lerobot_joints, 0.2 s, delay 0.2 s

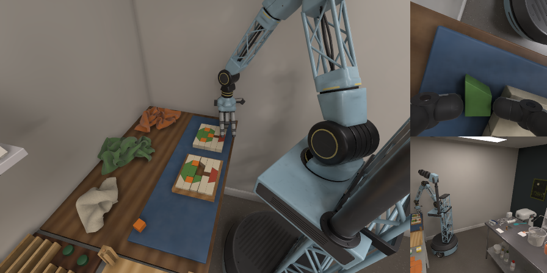R joints 23 34 19 122 -18 30 -134, 586 -61 36, -5 3 -100, -80 60 6, 30, tips 0 -28 158, 30 125 157, 0 25 160, -30 124 157. Torso joints 514. Camera 16 606 687, 56 -51 -65, -66 -75 3
{"j1.pos": 23.4, "j2.pos": 34.4, "j3.pos": 19.1, "j4.pos": 121.6, "j5.pos": -18.5, "j6.pos": 30.2, "j7.pos": -134.1, "grip.pos": 20, "thumb_x.pos": 0.0, "thumb_y.pos": -28.2, "thumb_z.pos": 158.3, "index_x.pos": 30.3, "index_y.pos": 124.6, "index_z.pos": 157.1, "middle_x.pos": 0.0, "middle_y.pos": 25.2, "middle_z.pos": 160.1, "ring_x.pos": -30.3, "ring_y.pos": 124.4, "ring_z.pos": 157.2, "t1.pos": 514.1}

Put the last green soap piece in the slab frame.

{"j1.pos": 23.4, "j2.pos": 34.4, "j3.pos": 19.1, "j4.pos": 121.6, "j5.pos": -18.5, "j6.pos": 30.1, "j7.pos": -134.1, "grip.pos": 11, "thumb_x.pos": 0.0, "thumb_y.pos": -23.3, "thumb_z.pos": 158.3, "index_x.pos": 30.3, "index_y.pos": 124.6, "index_z.pos": 157.3, "middle_x.pos": 0.0, "middle_y.pos": 18.9, "middle_z.pos": 160.2, "ring_x.pos": -30.3, "ring_y.pos": 124.3, "ring_z.pos": 157.3, "t1.pos": 514.1}
